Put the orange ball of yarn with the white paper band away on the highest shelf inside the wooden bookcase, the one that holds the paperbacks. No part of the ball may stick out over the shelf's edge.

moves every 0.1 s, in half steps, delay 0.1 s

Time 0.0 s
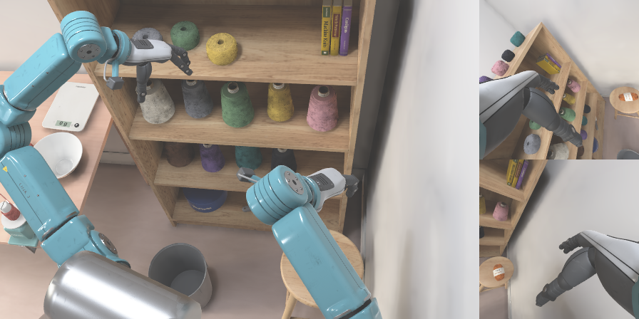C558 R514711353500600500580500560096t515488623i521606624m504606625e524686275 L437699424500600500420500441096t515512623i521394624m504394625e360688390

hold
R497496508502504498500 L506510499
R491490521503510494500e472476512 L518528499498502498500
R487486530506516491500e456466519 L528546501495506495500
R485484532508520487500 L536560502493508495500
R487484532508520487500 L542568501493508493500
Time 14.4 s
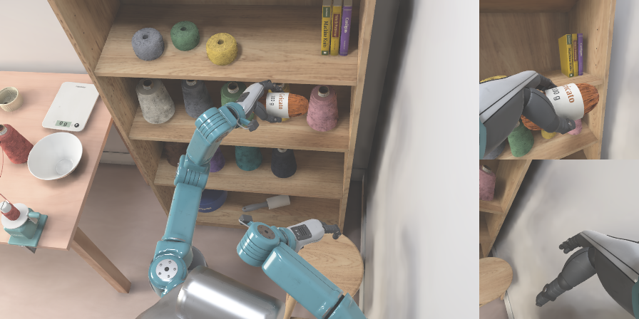C558 R510781363512599505590487542096t515488623i521606624m504606625e530752298 L495761456566573517491530405057t515489625i521417626m504417625e431803430

L494432584502476498500t501494500i500504500m500502500
L501450595502476498500t501491499i500506499
L507472605502476498500
L513492609502478498500i500506499m500502499
L516508610502484498500t501493500i500505500m500502500
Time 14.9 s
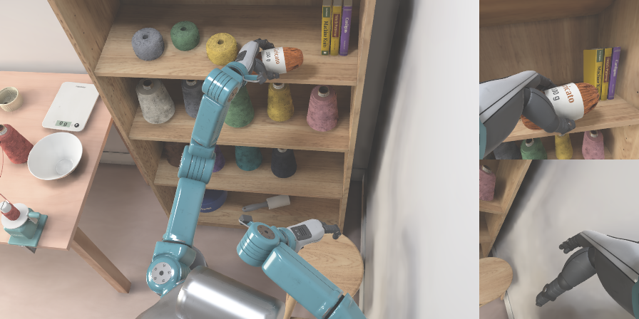C558 R510781363512599505590487542096t515488623i521606624m504606625e530752298 L494747481560573531512530405056t515488624i521417625m504417625e438786426

L519516604502488498500t501495500i500504500m500501500
L516524590502492500500t501497500i500503500
L514526573i500502500m500499500
L510528550t500498500
L507528530
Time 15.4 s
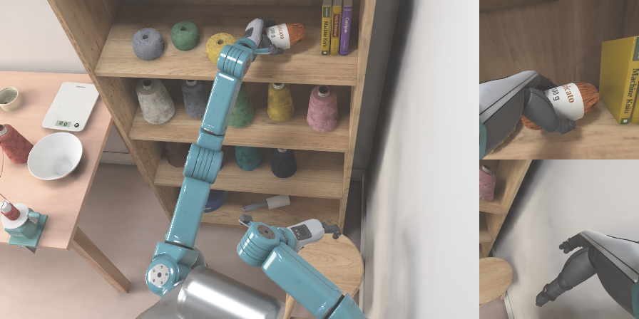C558 R510781363512599505590487542096t515488623i521606624m504606625e530752298 L497753504557574536520530407056t516489624i521417625m504417625e444776421

L506520515m500501500
L503508505t500495500i500504500
Lt501493500i500505500m500502500
Lt501492500i500506500
hold
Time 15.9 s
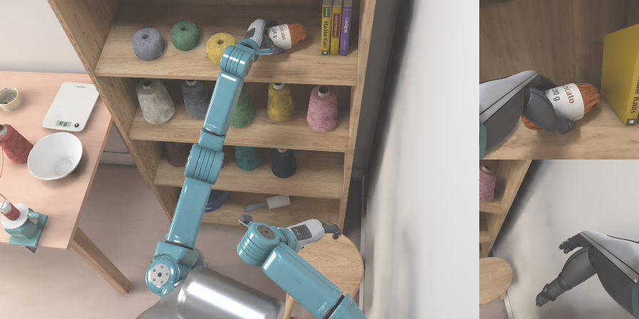C558 R510781363512599505590487542096t515488623i521606624m504606625e530752298 L498756507558573536520531407057t515489625i521417626m504417625e445778421

L500504500i500505500
L500508500t501493499
L500512500t501494499
L500512498
L500512498t501496500i500503500m500501500
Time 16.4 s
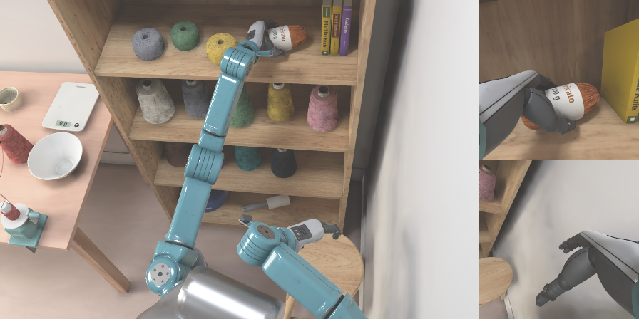C558 R510781363512599505590487542096t515488623i521606624m504606625e530752298 L498758507558573536520531407056t515488624i521418626m504417625e444780422

L500510500t501497500
L500510500i500502500m500500499
L500512500t500498500
L500500500i499502500m500499500
L500494502m500500501
